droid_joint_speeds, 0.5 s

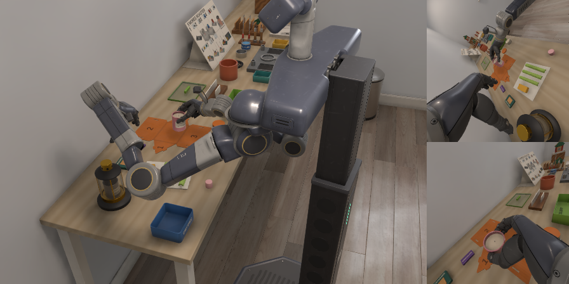R joints -20 5 9 103 -29 -53 97, 568 -167 947, 70 38 -60, 48 -88 0, 49, tips 16 15 124, 24 79 125, 5 78 125, -10 43 56, -22 42 51. L joints 38 72 -54 74 90 -91 -69, 561 170 1084, 25 -2 -97, 7 100 0, 96, tips 15 12 123, 21 -106 124, 4 -106 125, -13 -107 122, -28 -104 102. Torso joints 627. Base. Camera -294 1050 1882, 41 -70 -59, -88 -48 -4

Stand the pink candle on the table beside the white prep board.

[0.01, 0.00, 0.00, 0.00, 0.01, 0.01, -0.01, 0.65, 0.000, 0.000, 0.000, 0.000, 0.000, 0.000, 0.000, 0.000, 0.000, 0.000, 0.000, 0.000, 0.000, 0.000, 0.000, -0.01, 0.00, 0.00, 0.00, 0.00, 0.00, 0.01, 0.00, 0.000, 0.000, 0.000, 0.000, 0.000, 0.000, 0.000, 0.000, 0.000, 0.000, 0.000, 0.000, 0.000, 0.000, 0.000, 0.000, -0.047, 0.180, -0.085]
